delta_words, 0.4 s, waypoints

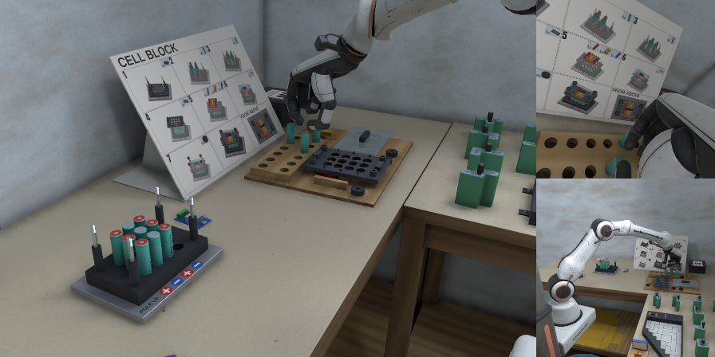R 84 387 1048, -10 99 -7, -56 0 83, 7, tips 24 46 154, 25 87 157, 9 61 105, -14 57 93, -31 56 84. Base. Camera 469, 0 44 90, 100 0 0

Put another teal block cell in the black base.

R down 14 near 1 open 1t500501500i500500500m500500500r500500500l500500500 B500500500
